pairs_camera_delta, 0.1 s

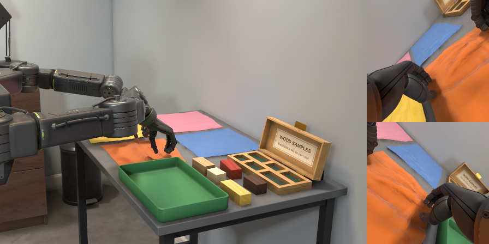R -71 89 1687, -1 96 29, 92 -10 38, 21, tips 12 23 104, 18 56 105, 4 56 105, -11 56 102, -23 58 92. L -149 45 1844, -1 96 29, -92 11 -38, 20, tips 13 -23 104, 17 -56 105, 3 -55 105, -11 -56 102, -24 -58 92. Base. Camera 1412, 2 -96 -29

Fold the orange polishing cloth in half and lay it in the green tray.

R: position x=-2 y=+0 z=-2 grip=+22 thumb thumb_x=+0 thumb_y=-14 thumb_z=+0 index index_x=+0 index_y=+14 index_z=+0 middle middle_x=+0 middle_y=+14 middle_z=+0 ring ring_x=+0 ring_y=+14 ring_z=+0 little little_x=+1 little_y=+11 little_z=+0 | L: position x=-1 y=+0 z=-1 grip=+22 thumb thumb_x=+0 thumb_y=+14 thumb_z=+0 index index_x=+0 index_y=-13 index_z=+0 middle middle_x=+0 middle_y=-14 middle_z=+0 ring ring_x=+0 ring_y=-11 ring_z=+1 little little_x=+0 little_y=-11 little_z=+0 | base forward=+0 left=+0 turn_left=+0.0
